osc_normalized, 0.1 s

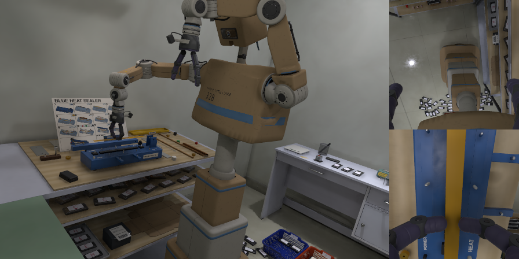R 375 -425 138, -1 0 -100, -14 99 0, 12, tips 0 -16 130, 0 13 131. L 342 59 524, 0 0 -100, 0 -100 0, 126, tips 0 75 146, 0 -74 147. Base. Camera 898 845 600, -61 -75 -25, -79 59 15

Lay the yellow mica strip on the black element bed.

[-0.006, -0.010, -0.063, 0.001, 0.001, -0.006, 1.00, 0.000, 0.000, 0.000, 0.000, 0.000, 0.000, 0.000, 0.000, 0.000, 0.000, 0.000, 0.000, -1.00, 0.000, 0.000, 0.000, 0.000, 0.000, 0.000, 0.000, 0.000, 0.000]
